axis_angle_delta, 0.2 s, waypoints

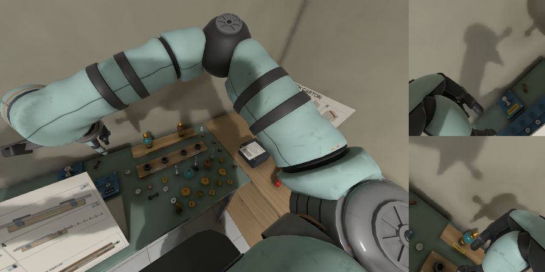R 463 67 301, 0 0 -100, 99 -16 -1, 14, tips 13 21 104, 13 58 105, 6 37 62. L 429 269 390, 0 0 -100, -100 -6 0, 14, tips 13 -21 104, 13 -58 105, 6 -37 62. Base. Head -30 41. Camera 121 -39 612, 58 -38 -72, -49 -87 5

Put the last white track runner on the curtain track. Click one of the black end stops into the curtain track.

right position: 1.8 -3.8 -1.7; rotation: -1.00 0.09 0.00 1.2; gripper: 1.4; thumb: 0.0 -0.1 0.0; index: 0.0 -0.1 0.0; middle: 0.0 0.0 0.0
left position: -1.6 -3.9 -1.9; rotation: -0.01 0.00 -1.00 11.0; gripper: 1.4; thumb: 0.0 0.0 0.0; index: 0.0 0.1 0.0; middle: 0.0 0.0 0.0
base: 0.0 0.0 0.0
head: 0.1 0.0
